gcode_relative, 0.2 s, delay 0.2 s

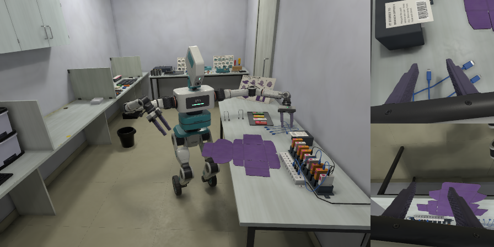R 427 -329 212, 33 47 -82, -82 57 0, 70. L 437 662 73, 51 -28 -82, -40 -92 6, 61. Base. Camera 1765 -561 860, -88 24 -40, 29 96 -6

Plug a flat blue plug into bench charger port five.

T2 G91 G1 X-0.2 Y11.0 Z-1.8 A0.3 B-0.1 C-0.3 S61.5
